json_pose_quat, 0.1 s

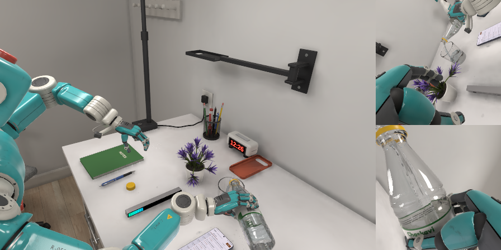R 552 -284 871, 64 -47 -61, 63 -13 77, 50, tips 15 0 83, 12 61 84, 2 59 83, -9 58 80, -18 57 72. L 404 33 932, 18 -18 -97, -74 62 -25, 45, tips 10 -3 82, 15 -58 83, 4 -58 83, -7 -27 43, -14 -25 39. Camera 165 -572 1334, 51 73 -45, 83 -56 2
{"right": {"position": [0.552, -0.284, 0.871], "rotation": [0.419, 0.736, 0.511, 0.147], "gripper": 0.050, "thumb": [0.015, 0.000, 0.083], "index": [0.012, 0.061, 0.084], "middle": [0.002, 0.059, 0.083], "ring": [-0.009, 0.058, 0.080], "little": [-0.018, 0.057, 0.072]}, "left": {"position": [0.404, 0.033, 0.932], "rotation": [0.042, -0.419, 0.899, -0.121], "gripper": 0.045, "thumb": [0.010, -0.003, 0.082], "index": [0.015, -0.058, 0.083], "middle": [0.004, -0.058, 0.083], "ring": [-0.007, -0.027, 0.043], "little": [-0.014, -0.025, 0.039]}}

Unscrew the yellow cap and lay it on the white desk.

{"right": {"position": [0.551, -0.284, 0.872], "gripper": 0.035, "thumb": [0.012, 0.039, 0.076], "index": [0.013, 0.044, 0.084], "middle": [0.003, 0.047, 0.081], "ring": [-0.008, 0.054, 0.080]}}
